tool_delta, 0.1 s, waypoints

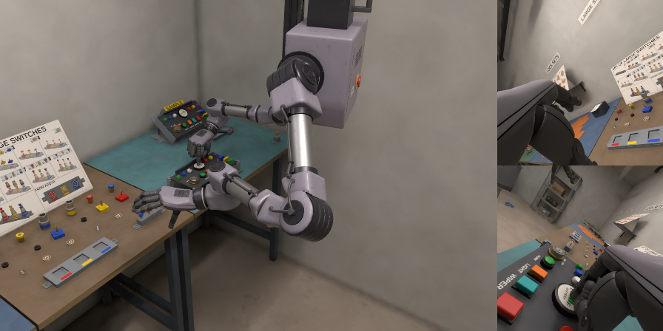R -201 911 1635, -20 93 -30, -53 -36 -77, 0, tips 21 44 81, 21 50 126, 5 43 75, -11 40 66, -27 37 60. L -259 754 1046, -64 77 1, 77 64 -1, 96, tips 15 12 123, 26 -105 124, 5 -106 125, -16 -106 122, -40 -102 103. Base. Camera 981, 1 49 87, 100 -1 0

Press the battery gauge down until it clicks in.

R502499504503499501500t500500500i500497499m500500501r500499501l500500501 L499500500 B500500500
